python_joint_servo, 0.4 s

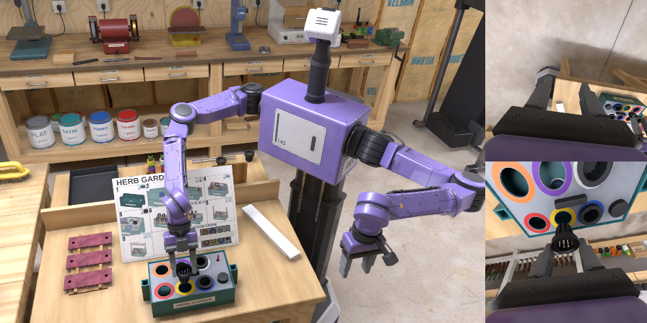R joints 91 22 71 71 -64 -56 7, 639 -41 158, 25 34 -91, -80 60 0, 48. L joints 117 83 73 113 -41 -122 -53, 430 385 313, 0 0 -100, 81 -59 0, 54. Torso joints 832. Base. Camera 1180 574 1152, -64 -49 -59, -63 77 4
right.servo_j([1.594, 0.383, 1.231, 1.240, -1.123, -0.972, 0.129])
right.gripper.move(0.048)
left.servo_j([2.050, 1.443, 1.278, 1.981, -0.709, -2.123, -0.933])
left.gripper.move(0.054)
torso.move(0.832)
base.move(0.000, 0.000, 0.000)

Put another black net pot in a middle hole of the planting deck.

right.servo_j([1.561, 0.368, 1.218, 1.210, -1.138, -0.937, 0.106])
right.gripper.move(0.045)
left.servo_j([2.050, 1.441, 1.277, 1.979, -0.709, -2.122, -0.933])
left.gripper.move(0.053)
